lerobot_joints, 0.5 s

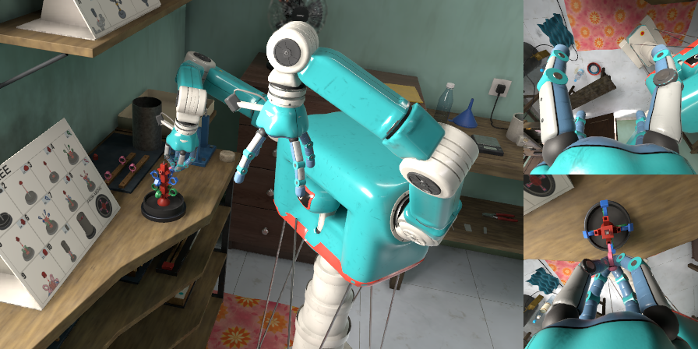R joints 92 81 -67 127 102 -101 -94, 371 -314 985, 7 -20 -98, -94 31 -13, 2, tips 0 -6 124, 9 0 123, 0 9 124, -7 0 124. L joints 140 57 -92 71 -47 115 -41, 413 204 1260, 0 0 -100, 0 -100 0, 126, tips 0 73 123, 73 0 123, 0 -73 123, -73 0 123. Torso joints 354. Base. Camera 864 817 1679, -49 -72 -49, -85 51 10
{"right_j1.pos": 92.4, "right_j2.pos": 80.8, "right_j3.pos": -67.2, "right_j4.pos": 127.4, "right_j5.pos": 101.8, "right_j6.pos": -101.0, "right_j7.pos": -94.1, "right_grip.pos": 1, "right_thumb_x.pos": 0.0, "right_thumb_y.pos": -6.0, "right_thumb_z.pos": 123.8, "right_index_x.pos": 9.1, "right_index_y.pos": 0.0, "right_index_z.pos": 123.3, "right_middle_x.pos": 0.0, "right_middle_y.pos": 8.9, "right_middle_z.pos": 123.8, "right_ring_x.pos": -6.9, "right_ring_y.pos": 0.0, "right_ring_z.pos": 124.4, "left_j1.pos": 140.2, "left_j2.pos": 56.6, "left_j3.pos": -91.6, "left_j4.pos": 70.6, "left_j5.pos": -46.9, "left_j6.pos": 114.9, "left_j7.pos": -41.1, "left_grip.pos": 100, "left_thumb_x.pos": 0.0, "left_thumb_y.pos": 72.7, "left_thumb_z.pos": 123.1, "left_index_x.pos": 72.8, "left_index_y.pos": 0.0, "left_index_z.pos": 123.1, "left_middle_x.pos": 0.0, "left_middle_y.pos": -72.8, "left_middle_z.pos": 123.1, "left_ring_x.pos": -72.8, "left_ring_y.pos": 0.0, "left_ring_z.pos": 123.1, "t1.pos": 354.0, "forward.pos": 0.0, "left.pos": 0.0, "turn_left.pos": 0.0}

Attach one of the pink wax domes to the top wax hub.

{"right_j1.pos": 90.9, "right_j2.pos": 81.5, "right_j3.pos": -67.1, "right_j4.pos": 127.2, "right_j5.pos": 101.8, "right_j6.pos": -99.2, "right_j7.pos": -94.7, "right_grip.pos": 0, "right_thumb_x.pos": 0.0, "right_thumb_y.pos": 0.7, "right_thumb_z.pos": 120.8, "right_index_x.pos": 3.0, "right_index_y.pos": -2.0, "right_index_z.pos": 120.5, "right_middle_x.pos": 2.0, "right_middle_y.pos": 0.9, "right_middle_z.pos": 119.7, "right_ring_x.pos": 1.9, "right_ring_y.pos": 0.0, "right_ring_z.pos": 119.7, "left_j1.pos": 140.2, "left_j2.pos": 56.5, "left_j3.pos": -91.6, "left_j4.pos": 70.5, "left_j5.pos": -46.9, "left_j6.pos": 114.9, "left_j7.pos": -41.1, "left_grip.pos": 100, "left_thumb_x.pos": 0.0, "left_thumb_y.pos": 72.7, "left_thumb_z.pos": 123.1, "left_index_x.pos": 72.8, "left_index_y.pos": 0.0, "left_index_z.pos": 123.1, "left_middle_x.pos": 0.0, "left_middle_y.pos": -72.8, "left_middle_z.pos": 123.1, "left_ring_x.pos": -72.8, "left_ring_y.pos": 0.0, "left_ring_z.pos": 123.1, "t1.pos": 354.0, "forward.pos": 0.0, "left.pos": 0.0, "turn_left.pos": 0.0}
